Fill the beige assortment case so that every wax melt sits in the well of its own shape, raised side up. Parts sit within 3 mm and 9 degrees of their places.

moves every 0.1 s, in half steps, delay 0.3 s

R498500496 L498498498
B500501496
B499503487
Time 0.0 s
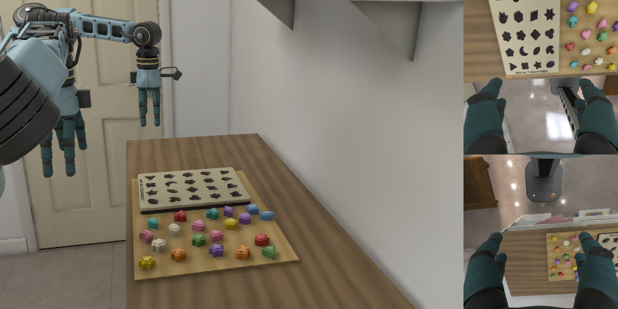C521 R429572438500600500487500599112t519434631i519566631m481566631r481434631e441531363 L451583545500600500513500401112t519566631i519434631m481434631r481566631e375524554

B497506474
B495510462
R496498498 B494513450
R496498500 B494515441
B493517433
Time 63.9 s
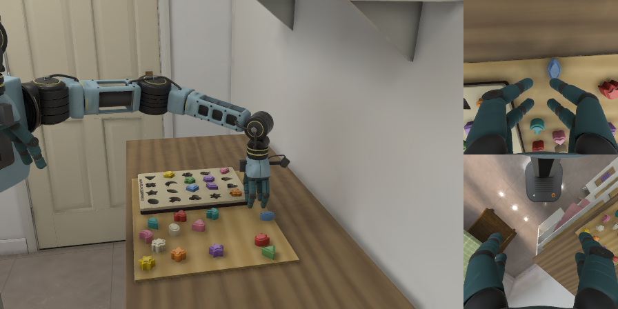C521 R408572418500600500550500586112t519434631i519566631m481566631r481434631e371530353 L527638520499600500514500401025t519521631i519480631m481481631r481519630e454568541

hold
hold
hold
L496510498
L496522498
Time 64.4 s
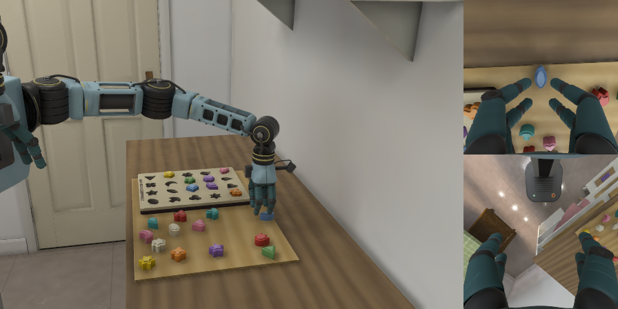C521 R408572419500600500550500586112t519434631i519566631m481566631r481434631e371530353 L529640516500600500515500401028t519522631i519478631m481478631r481521631e457569537

L496528498
L496526500t500494500i500506500m500507500r500494500
Lt500497500i500502500m500503500r500498500
Lt500496499i500507498m500508498r500493498
L498498498t500495500i500505500m500506500r500495500
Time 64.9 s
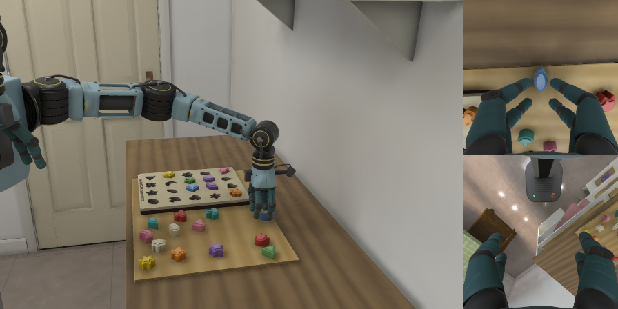C521 R408572419500600500550500586112t519434631i519566631m481566631r481434631e371530353 L529643516500600500515500401028t519522631i519478631m481478631r481521631e457570536

Li500502500
Lt500501501i500499501m500504501r500497501
Lt500502500i500499500m500503500r500496500
Lt500496498i500506498m500504498r500497498
Lt500491497i500512496m500508496r500493496
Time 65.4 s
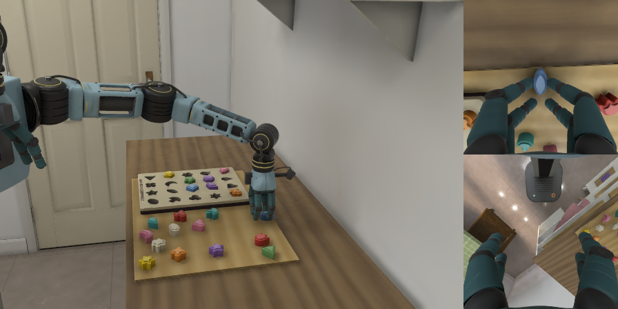C521 R408572419500600500550500586112t519434631i519566631m481566631r481434631e371530353 L529645516500600500515500401019t519517632i519482631m481487631r481514631e457571535

Li500512496m500508496r500493496
Lr500494498
L496490500t500492497i500514495m500505498r500494498
L496476500i500515495m500505498
L492460501t500491497
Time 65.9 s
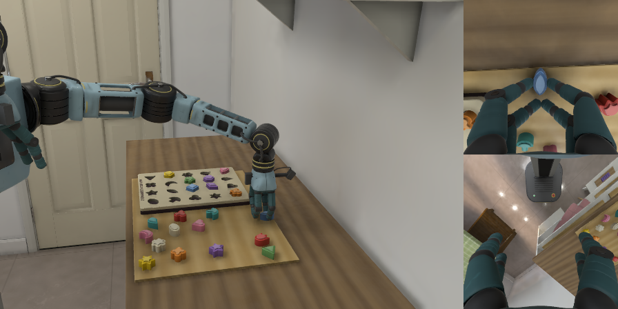C521 R408572419500600500550500586112t519434631i519566631m481566631r481434631e371530353 L529645516500600500515500401017t519516631i519482631m481494628r481508628e457571535

L486446504500502500500
L467446514500508500500
L443460527500514500500
L414476542500522500500
L392488555500528500500
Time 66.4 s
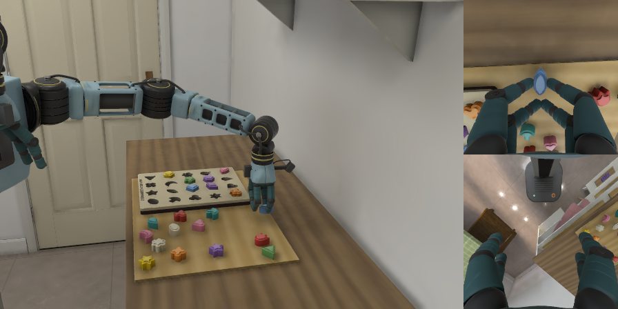C521 R408572419500600500550500586112t519434631i519566631m481566631r481434631e371530353 L528638517500600500514500401017t519516631i519483631m481494628r481507628e456569538

L379494563500532502500
L373498565500532502500
L371498564500534502500e388490576
Re502504502 L371498564500534502500e383494566
L371498564500534502500e378494559
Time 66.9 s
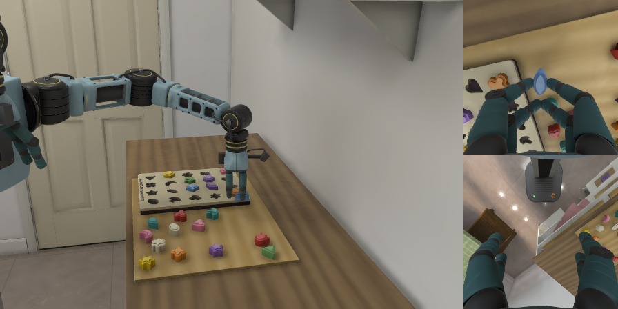C521 R408572419500600500550500586112t519434631i519566631m481566631r481434631e371530353 L509634527501600500496500400017t519516631i519483631m481494628r481507628e442565556

L371500566498534502500e374494545
L373502565498534502500e371492533
L373502564498534504500e372490521
L384502558500532502500e382488510
L399508550500526502500e396486502
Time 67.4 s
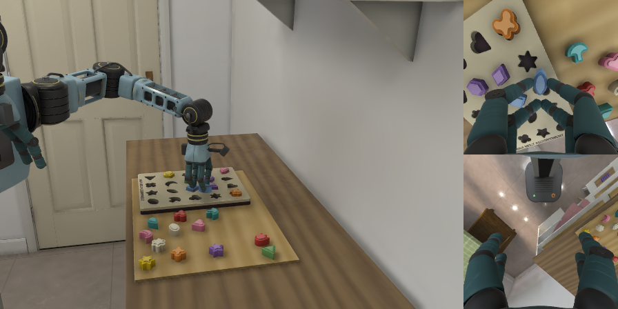C521 R408572419500600500550500586112t519434631i519566631m481566631r481434631e371531353 L482634541501600500472501404017t519515631i519483631m481494628r481507628e416563570

L426512537500520502500e425490499
L454516524
L477514511500506502500
L490512503
L496508500
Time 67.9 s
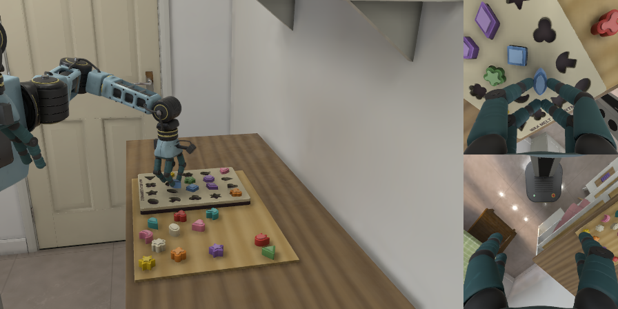C521 R407572419500600500550500586112t519434631i519566631m481566631r481434631e371530353 L461636552501600500453500412017t519515631i519483631m481494628r481507628e391561573

hold
hold
hold
hold
hold
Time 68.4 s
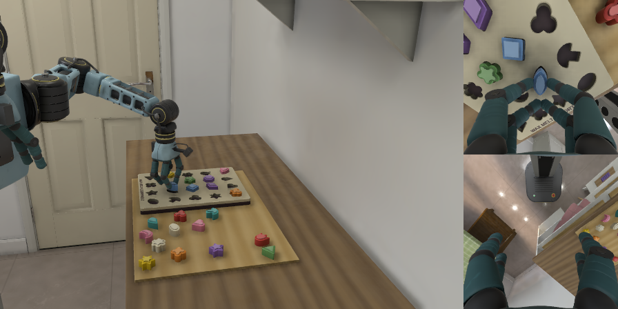C521 R408572419500600500550500586112t519434631i519566631m481566631r481434631e371530352 L460638553500600500452500412017t519515631i519483631m481494628r481507628e389561573

hold
L498502498500498500500
L498506498
L498510498
L498510498
L498510500
L496508500
hold
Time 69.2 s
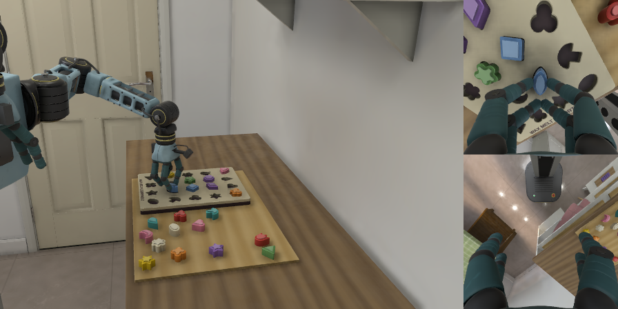C521 R408572419500600500550500586112t519434631i519566631m481566631r481434631e371530352 L460640553500600500453500412017t519515631i519483631m481494628r481507628e390561573

hold
hold
L498500498t500494498i500511496m500504498r500496498
L498502498t500498500i500504499m500501500r500499500
Lt500501500i500499500m500499500r500501500
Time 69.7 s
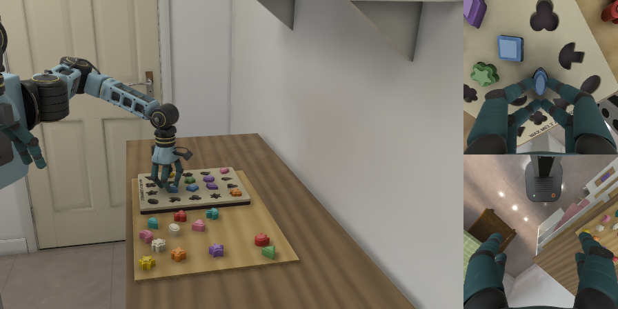C521 R408572419500600500550500586112t519434631i519566631m481566631r481434631e371530352 L460641553500600500452500412017t519515631i519483631m481494628r481507628e390561573

L498498500t500503500i500497500m500497500r500503500
L498490500t500504500i500495500m500495500r500505500
L498480498m500496500r500504500
L501474490500498500500i500499500m500493501r500506501
L506474479502498502500i500501500m500492502r500507502
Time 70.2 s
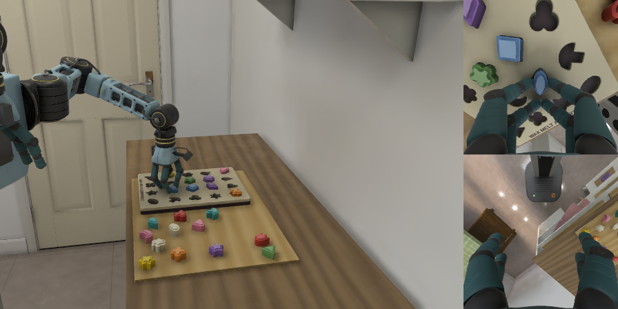C521 R408572419500600500550500586112t519434631i519566631m481566631r481434631e371530352 L460641553500600500452500412021t519518631i519480631m481493629r481509628e390561573

L519480455502496504500m500492502r500507502
L530488430503494506500t500505500i500496500m500489502r500511502e567510502
L541494408503492506500t500506500i500495500m500490501r500510501e592514497
L548498396503490508500e609514489
L551498389503490508500m500495500e622512479
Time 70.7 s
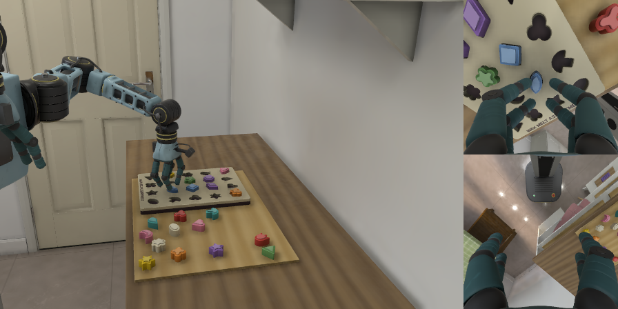C521 R407572419500600500550500586112t519434631i519566631m481566631r481434631e371530352 L462637548499600501454500411025t519520631i519479631m481483630r481517630e392560573

L551498385503490508500e627510469
L551498385503490508500
L549502387503490508500
L546506396503490506500
L540510411503492506500
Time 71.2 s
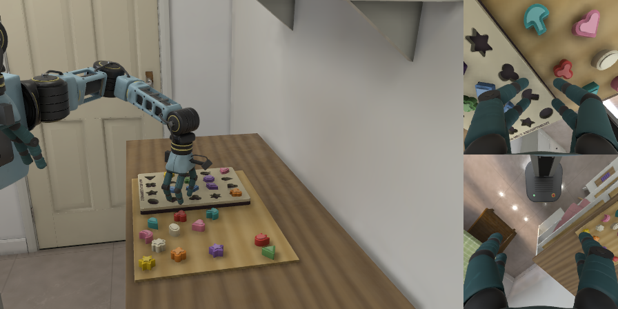C521 R408572419500600500550500586112t519434631i519566631m481566631r481434631e371530352 L473637526492600503460500408036t519526631i519474631m481474631r481526631e415563570

L527510436
L515508460500496502500
hold
hold
hold
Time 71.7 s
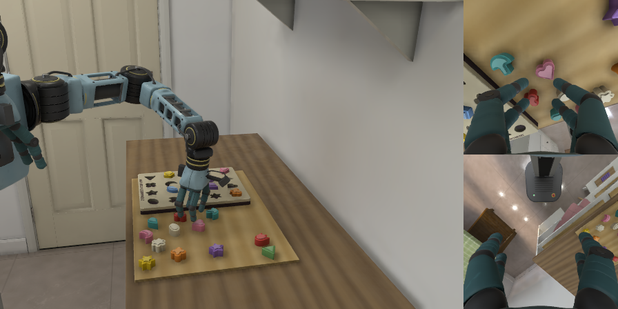C521 R408572418500600500550500586112t519434631i519566631m481566631r481434631e371530352 L482639507487599505466500406036t519526631i519474631m481474631r481526631e438564559

hold
hold
L498512498
L498524498
L498530500
L498526500t500494500i500507500m500506500r500495500
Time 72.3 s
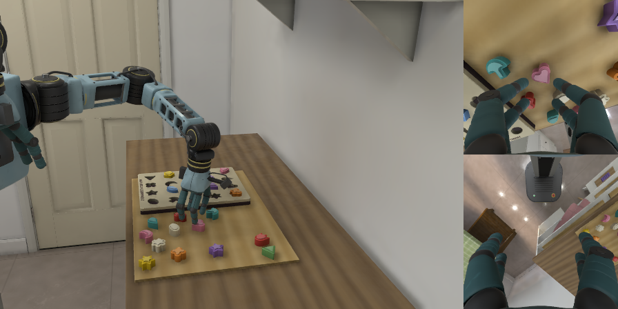C521 R408572419500600500550500586112t519434631i519566631m481566631r481434631e371530352 L482639505487599505467500406036t519526631i519474631m481474631r481526631e440564557

Lt500498500i500503500m500502500r500498500
L496504500t500495499i500508498m500507499r500493499
Lt500499500i500501500m500505500r500496500
Lr500496500
Lm500504500r500496500
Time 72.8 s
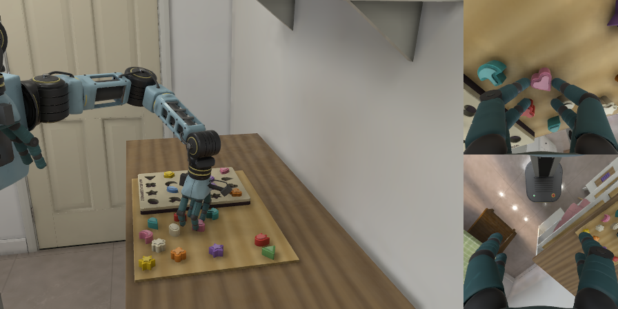C521 R408572419500600500550500586112t519434631i519566631m481566631r481434631e371530352 L482644505486599505467500406030t519523631i519477631m481477631r481524631e441565556

L498498498m500504501r500496501
hold
Lt500496499i500506498m500503499r500498499
Lt500493498i500511497m500507497r500493497
Lt500493498i500512497m500507497
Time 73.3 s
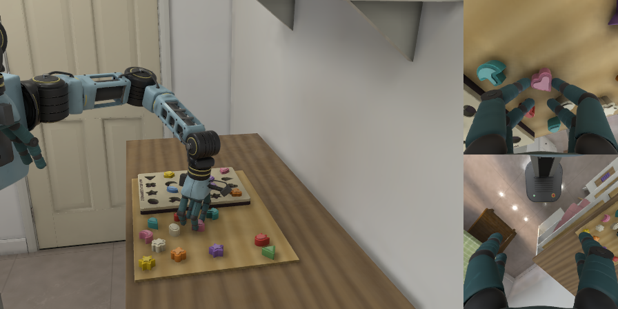C521 R408572419500600500550500586112t519434631i519566631m481566631r481434631e371530352 L482644505487599505467500406030t519523631i519477632m481483631r481518631e441565557

L498490500t500492498i500513496m500508497r500492497
L498476500i500513496
L498460502t500490497i500515495m500506498r500494498
L499446508500496500500
L507448525500492500500r500498499
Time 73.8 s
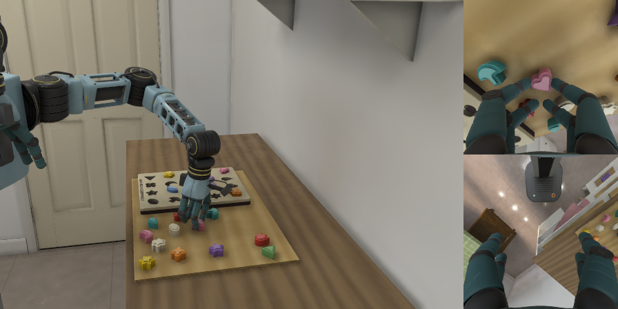C521 R408572419500600500550500586112t519434631i519566631m481566631r481434631e371530352 L482644505487599505467500406027t519522631i519479631m481491628r481510628e441565557

L518460548500484500500
L529478575500476500500
L536490596500470500500
L541496610502466500500
L544498616502464500500
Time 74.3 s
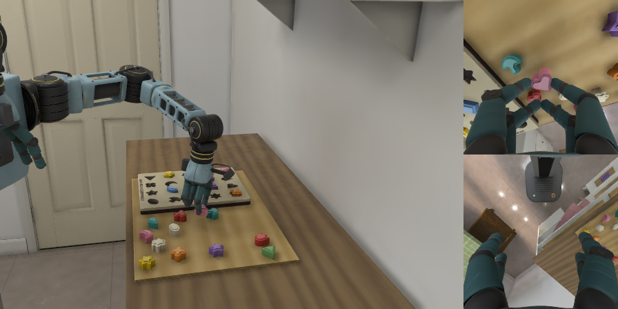C521 R408572418500600500550500586112t519434631i519566631m481566631r481434631e371530352 L484634511486599503472500404026t519521631i519479631m481494627r481508627e437564559

L544498616502464500500
L546498615502464498500
L546498613502464498500
L546500615502464498500
L541502606502468498500
